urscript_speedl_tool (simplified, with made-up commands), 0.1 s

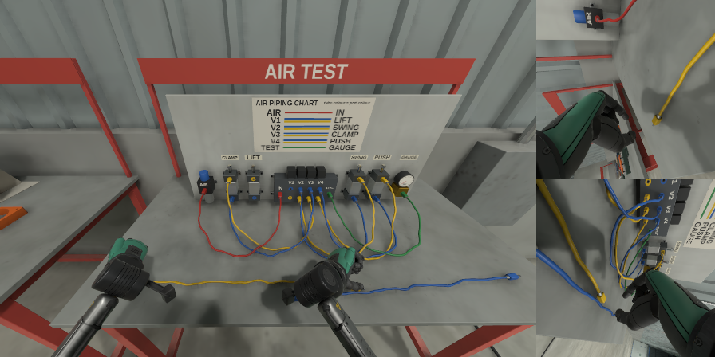R 237 482 256, 76 64 -9, 11 1 99, 13, tips 15 28 124, 15 67 125, 6 44 74, -10 41 66, -22 40 59. L -400 465 274, -76 65 -1, 1 0 -100, 13, tips 15 -27 124, 15 -67 126, 6 -43 74, -10 -40 66, -21 -39 59. Base. Head 0 30. Camera 1395, 0 54 84, 100 0 0

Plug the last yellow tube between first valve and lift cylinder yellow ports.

right: speedl(in_tool([0.032, 0.000, 0.019, 0.00, 0.00, 0.00]), a=5)
right: rq_move(220)
right: set_thumb([0.000, 0.000, 0.000])
right: set_index([0.000, 0.000, 0.000])
right: set_middle([0.000, 0.000, 0.000])
right: set_ring([0.000, 0.000, 0.000])
right: set_little([0.000, 0.000, 0.000])
left: speedl(in_tool([0.066, 0.004, 0.061, 0.00, 0.00, 0.00]), a=5)
left: rq_move(220)
left: set_thumb([0.000, 0.000, 0.000])
left: set_index([0.000, 0.000, 0.000])
left: set_middle([0.000, 0.000, 0.000])
left: set_ring([0.000, 0.000, 0.000])
left: set_little([0.000, 0.000, 0.000])
set_base([0.000, 0.000, 0.00])
set_head([0.00, 0.00])
